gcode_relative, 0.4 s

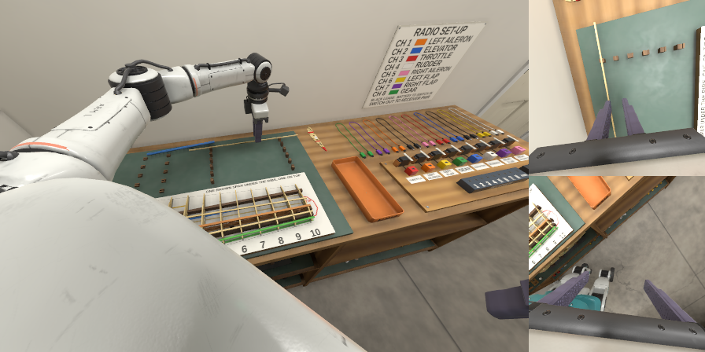R 297 -224 269, 0 0 -100, 0 -100 0, 128. L 606 399 75, 9 12 -99, -68 -72 -15, 26. Base. Head 34 49. Camera 135 44 502, 55 37 -75, 56 -83 0

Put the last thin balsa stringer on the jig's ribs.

T2 G91 G1 X16.0 Y9.6 Z-1.4 A0.3 B-0.7 C0.1 S25.8
